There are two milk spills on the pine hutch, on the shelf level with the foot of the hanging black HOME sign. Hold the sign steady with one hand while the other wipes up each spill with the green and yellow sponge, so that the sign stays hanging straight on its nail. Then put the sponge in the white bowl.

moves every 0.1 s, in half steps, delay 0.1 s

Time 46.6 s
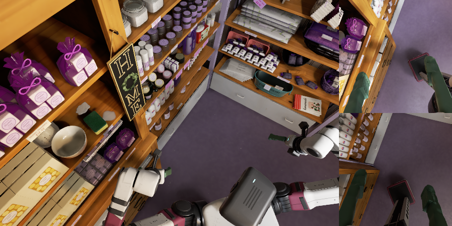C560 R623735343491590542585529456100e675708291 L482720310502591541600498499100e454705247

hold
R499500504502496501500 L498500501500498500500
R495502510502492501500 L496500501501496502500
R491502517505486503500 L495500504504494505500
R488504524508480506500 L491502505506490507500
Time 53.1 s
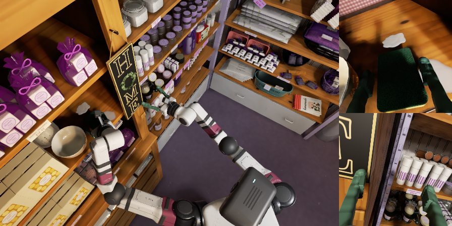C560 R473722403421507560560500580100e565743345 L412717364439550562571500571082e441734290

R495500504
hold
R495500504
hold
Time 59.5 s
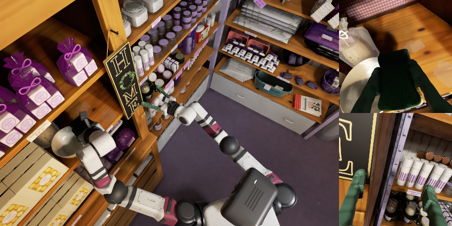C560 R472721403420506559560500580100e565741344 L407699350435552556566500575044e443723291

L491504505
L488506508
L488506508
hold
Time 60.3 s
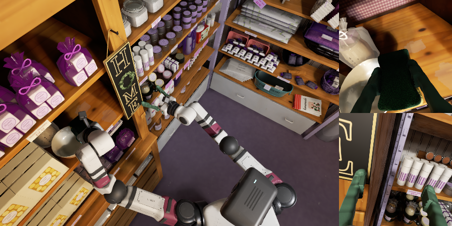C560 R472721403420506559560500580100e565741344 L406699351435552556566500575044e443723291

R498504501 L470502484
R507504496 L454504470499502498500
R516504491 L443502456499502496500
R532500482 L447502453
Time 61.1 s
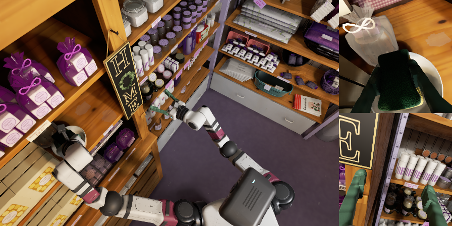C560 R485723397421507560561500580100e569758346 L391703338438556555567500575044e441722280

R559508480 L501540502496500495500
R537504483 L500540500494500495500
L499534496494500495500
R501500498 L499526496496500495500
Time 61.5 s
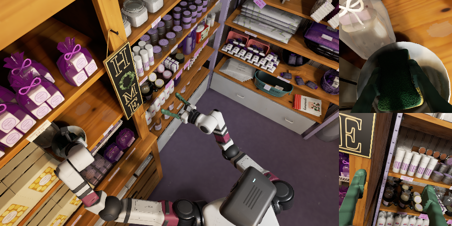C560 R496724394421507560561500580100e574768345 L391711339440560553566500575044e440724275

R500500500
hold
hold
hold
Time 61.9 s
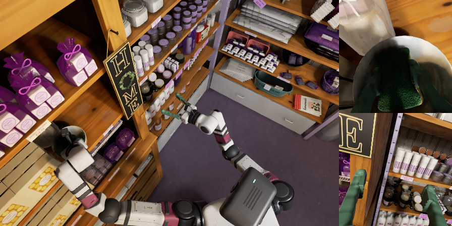C560 R496724393421507560561500580100e574768345 L391713338441561553567500575044e440724274

hold
L500502500
L502500499
L503498497
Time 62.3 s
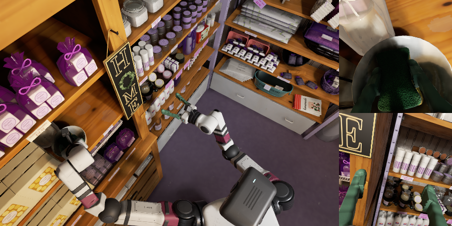C560 R496724393421507560560500580100e574768345 L391714338441561552567500575044e440724274

hold
hold
L500500500500500500532
hold
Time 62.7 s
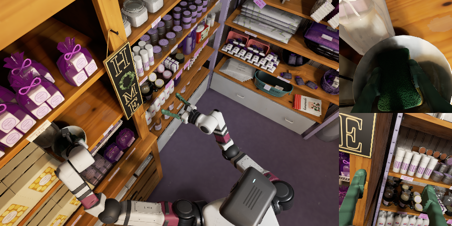C560 R496724394421507560561500580100e574768345 L391713338441562552566500575044e440724273

hold
hold
hold
hold
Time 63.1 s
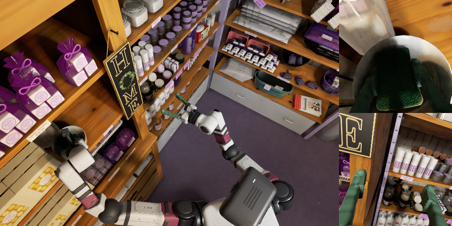C560 R496724394421507560561500580100e574768345 L391713338441561552566500575059e440724273

hold
hold
L502500499500500500504
L502490499502500501500
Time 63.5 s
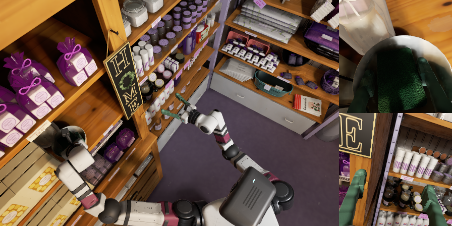C560 R496724394421507560561500580100e574768345 L391713338441562552566500575076e440724273

L502474499503500503511
L502460499504500505500
L501450502506500507515
L501448502506500507500
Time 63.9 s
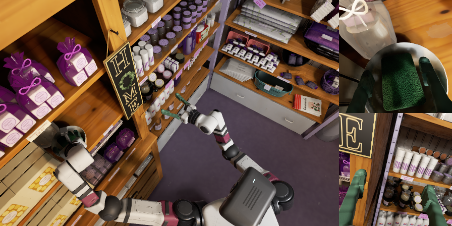C560 R496724393421507560561500580100e574768345 L391707338440558554567500575087e440723276

L500454500506500505500
L500470500503500503500
L500486500
L499496498501498502500
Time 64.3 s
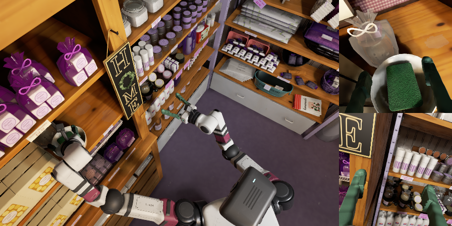C560 R496724394421507560561500580100e574768345 L391699338438555556567499574092e442720281

hold
L500500500
L513498500501502502500
L534498502502504501500
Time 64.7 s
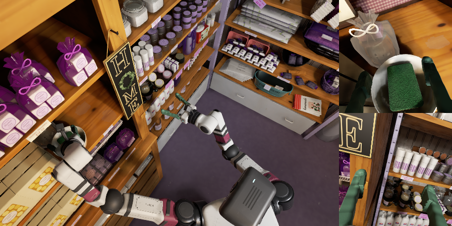C560 R496724394421507560561500580100e574768345 L391699338437555556566500575092e442720281

L557498502503506503500
L578498502503510503500
L590498502503512503500
L595496503505512503500
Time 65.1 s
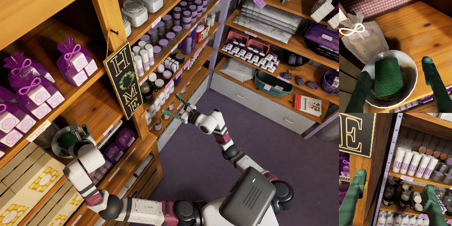C560 R496724394421507560560500580100e574768345 L405698339439551560570500571092e441721276

L593498504505510503500
L589498505503510503500
L572498504503510503500
L551498504502508501500
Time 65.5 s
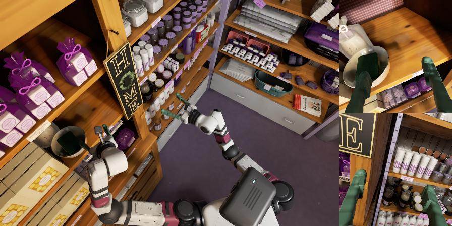C560 R496724393421507560561500580100e574768345 L424698339442547566575501566092e441721273

L530500502
hold
hold
hold
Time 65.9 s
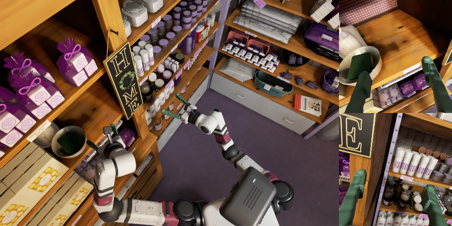C560 R496724394421507560561500580100e574768345 L430698340443547568577500564092e441721275

L502498499500502500500
hold
hold
hold
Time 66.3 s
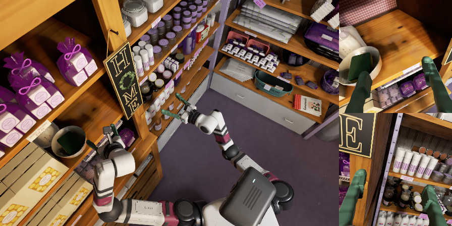C560 R496724394421507560561500580100e574768345 L430698340444547568577500564092e441721275

hold
hold
hold
hold
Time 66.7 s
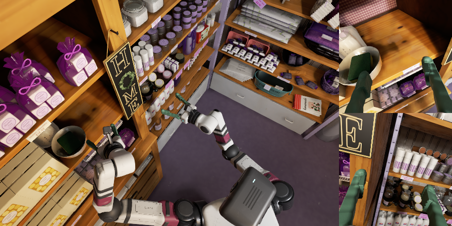C560 R496724394421507560561500580100e574768345 L430698340444547568577500564092e441721275

hold
hold
L500500500
hold
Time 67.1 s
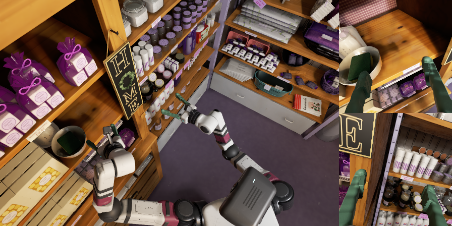C560 R496724394421507560561500580100e574768345 L430698340444547568577500564092e441721275

done
